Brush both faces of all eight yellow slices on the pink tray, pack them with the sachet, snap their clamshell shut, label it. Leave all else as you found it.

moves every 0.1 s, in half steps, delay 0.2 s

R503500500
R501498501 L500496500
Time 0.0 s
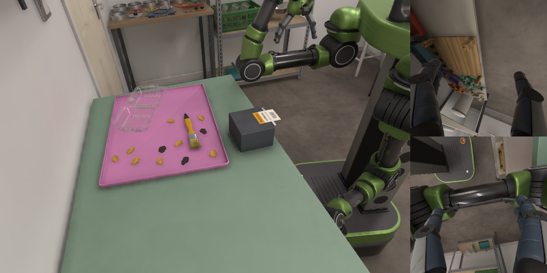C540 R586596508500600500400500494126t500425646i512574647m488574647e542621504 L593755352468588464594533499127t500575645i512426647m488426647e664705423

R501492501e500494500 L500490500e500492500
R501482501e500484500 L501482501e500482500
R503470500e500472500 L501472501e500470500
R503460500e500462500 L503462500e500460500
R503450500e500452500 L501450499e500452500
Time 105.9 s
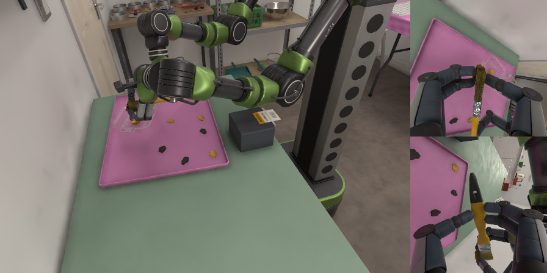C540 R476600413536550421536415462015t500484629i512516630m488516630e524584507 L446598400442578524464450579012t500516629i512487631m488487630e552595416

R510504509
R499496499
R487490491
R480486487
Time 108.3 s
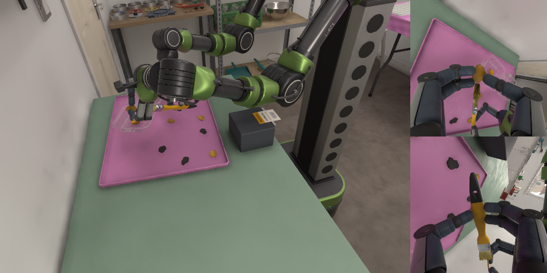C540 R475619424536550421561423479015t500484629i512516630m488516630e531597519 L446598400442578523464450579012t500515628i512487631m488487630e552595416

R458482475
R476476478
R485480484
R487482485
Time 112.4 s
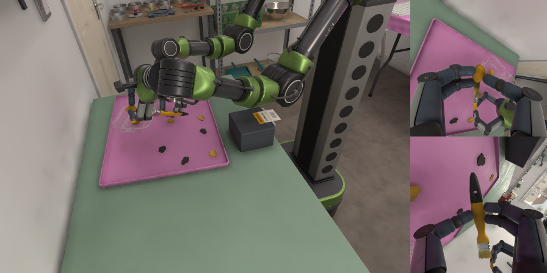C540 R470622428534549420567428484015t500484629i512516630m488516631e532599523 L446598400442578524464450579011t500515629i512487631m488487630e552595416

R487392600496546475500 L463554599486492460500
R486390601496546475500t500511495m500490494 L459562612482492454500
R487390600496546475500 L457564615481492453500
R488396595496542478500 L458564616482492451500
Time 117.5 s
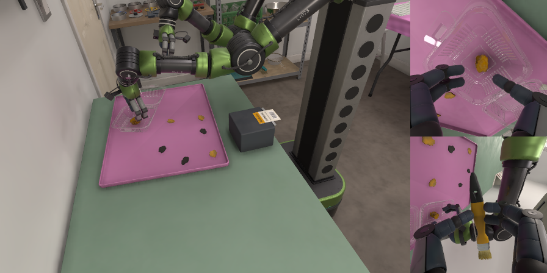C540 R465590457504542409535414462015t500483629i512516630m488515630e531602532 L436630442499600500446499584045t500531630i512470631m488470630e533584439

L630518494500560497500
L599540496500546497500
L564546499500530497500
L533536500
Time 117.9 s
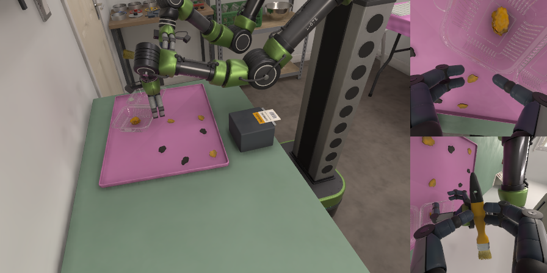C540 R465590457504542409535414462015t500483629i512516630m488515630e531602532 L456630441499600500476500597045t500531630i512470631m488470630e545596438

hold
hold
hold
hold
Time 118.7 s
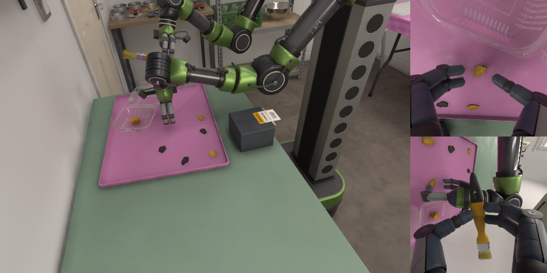C540 R465590457504542409535414462015t500483629i512516630m488515630e531602532 L462638441500600500486500599039t500528630i512472631m488473630e548598439

L503522503500500500500t500495500i500505500m500505500
Lt500495500i500505500
Lt500496500i500505500m500504500
Lt500496500i500505500m500504500
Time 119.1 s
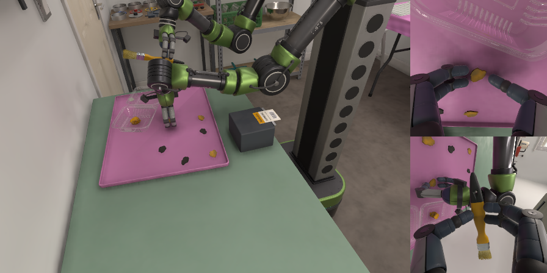C540 R465590457504542409535414462015t500483629i512516630m488515630e531602532 L462641442500600501486499599028t500523629i512478630m488478630e549599439

Lt500496501i500505500m500504500
Li500505500m500504500
Lt500497502i500505501m500504501
Lt500497502i500504501m500504501
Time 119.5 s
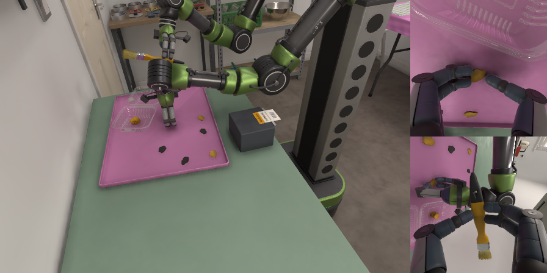C540 R465590457504542409535414462015t500483629i512516630m488515630e531602532 L462641442500600501486499599019t500518628i512484630m488482630e549599439

Lt500497501i500505500m500505500
L504506498t500496501i500505500m500502500
L504498498t500500501i500501499m500501499
L504484496500500500500t500498499i500502498m500502498
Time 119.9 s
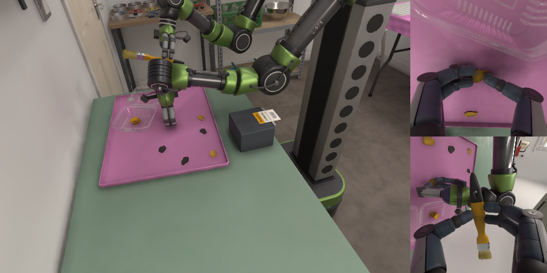C540 R465590457504542409535414462015t500483629i512516630m488515630e531602532 L462641442500600501486499599013t500516629i512487631m488485631e549599439

L498454479503496506500t500497498i500503498m500503498
L488420459509490514500t500496498
L476400432517482526500m500503499
Rt500512493i500490495 L469396409524474536500t500495497i500503499m500504499
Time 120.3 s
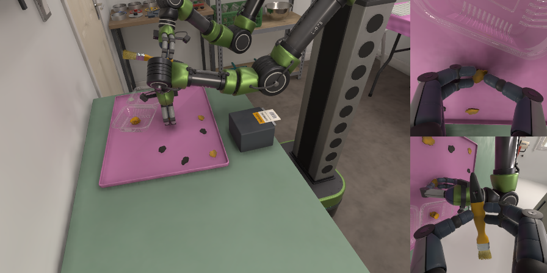C540 R465590457504542409535414462015t500483629i512516630m488515630e531602532 L461636439498600502484497599013t500517629i512487630m488486630e549599437

L464398391527470541500
R505502494 L460398384530470544500
R521510462503492497500 L460398381530470544500
R541522429505484494500 L458398383530468544500
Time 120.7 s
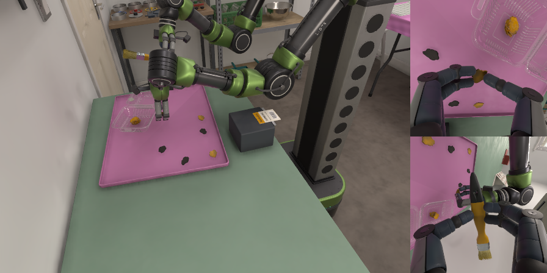C540 R465590457504542409535414462015t500484629i512516630m488516630e531602532 L455619424476596514472479594013t500516629i512487631m488486631e550598428

R554530400510476493500 L460400381532468545500
R563536387512474490500 L461406388529470543500
R564536383512472490500 L472430418521478533500
R566538381511472488500 L485458454
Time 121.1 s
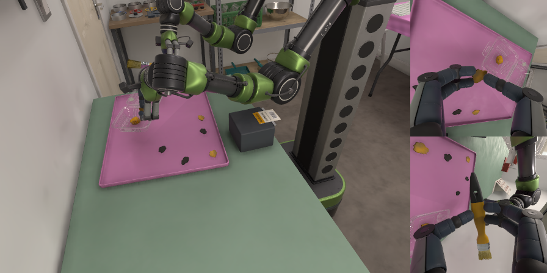C540 R472594443515545412535415462015t500484629i512516630m488516630e531600526 L448604406451584523465457583013t500516629i512487631m488486631e551595418

R564536383511472488500
R562536391509474490500
R546524420507482493500
R528514455504490496500
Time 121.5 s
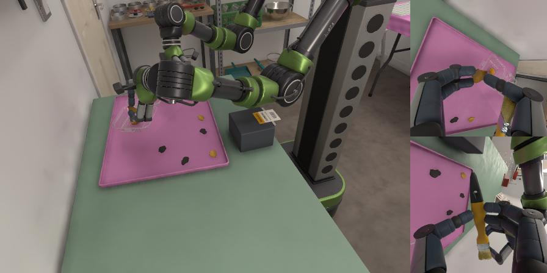C540 R483600425531549419536415462015t500484629i512516630m488516630e531595515 L446598399443579525464450579013t500516629i512487631m488486631e552594416

hold
Lt500494497i500504499
hold
hold
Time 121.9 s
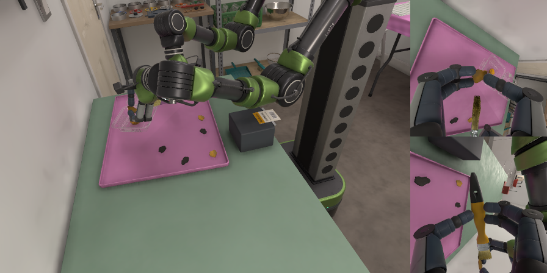C540 R486602419536550421535415462015t500484629i512516630m488516630e530592512 L446598399443578524464450579013t500516629i512487631m488486631e552594416

hold
hold
R502498504
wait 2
R481492494
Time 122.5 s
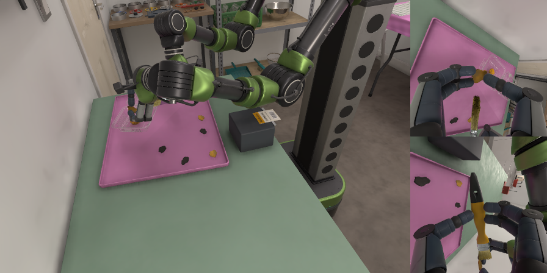C540 R486602419536550421536415462015t500484629i512516630m488516630e530592512 L446598399443578524464450579013t500516629i512487631m488485631e552594416

R464490483500500503500
R458492481
R464498486
R476498491500500500500
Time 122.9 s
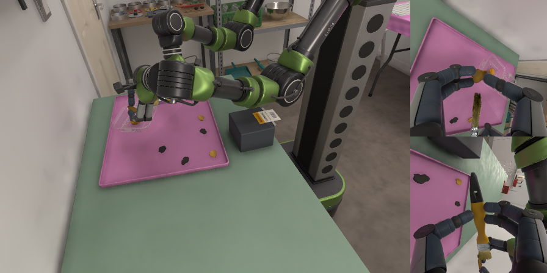C540 R483602417536550421536415462015t500484629i512516630m488516630e528589510 L446598400443578524464450579013t500516629i512487631m488485631e552594416

R481494494
R484490491
R484490491
R485490489
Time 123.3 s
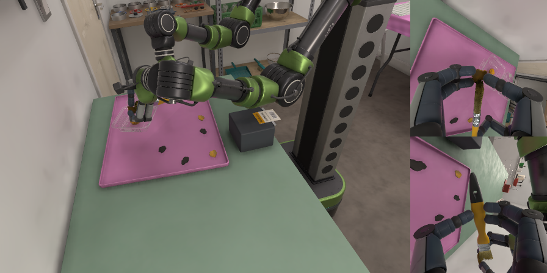C540 R478601415536550421536415462015t500484629i512516630m488516630e525586508 L446598400443578524464450579013t500516629i512487631m488485631e552594416

R487492491
R496496499
R505500507
R513504512
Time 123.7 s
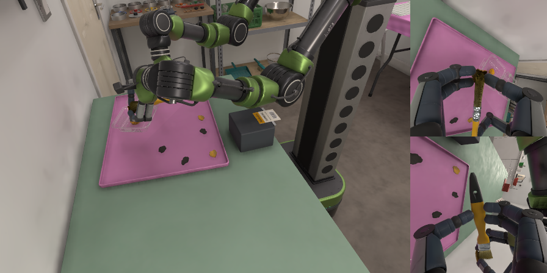C540 R476600413536550421536415462015t500484629i512516630m488516630e523583506 L446599399443578524464450579013t500516629i512487631m488485631e552594416

R518506516
R521508516
R519508515
R509502508
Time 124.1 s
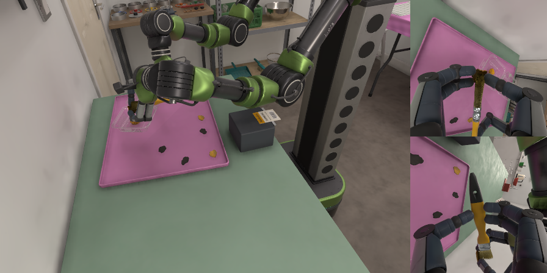C540 R478601414535550421536415462015t500484629i512516630m488516630e525586508 L446598400443578524465450579013t500516629i512487631m488485631e552594416

R500496500
R490492493
R485490489
R483488489
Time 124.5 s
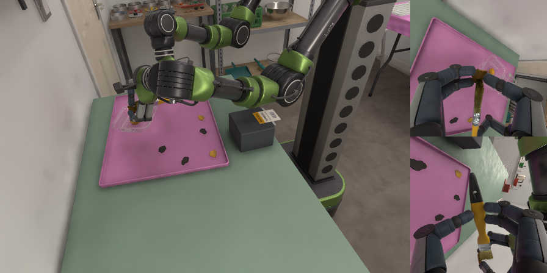C540 R479602415536550421536415462015t500484629i512516630m488516630e525586508 L446598400443578524464450579013t500516629i512487631m488485631e552594416

R484490491
R496494499
R509502508
R516506515
